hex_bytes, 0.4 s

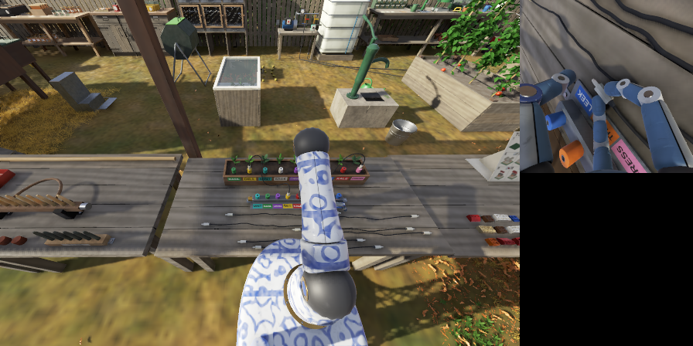R 380 814 396, 71 71 0, -71 71 0, 35, tips 0 -52 147, 12 -1 142, -11 -6 140. Base. Head 0 51. Camera 826, 0 78 63, 100 0 0

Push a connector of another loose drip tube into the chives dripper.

9466B681D78B968994C54800800800800800800800800800800800800800800
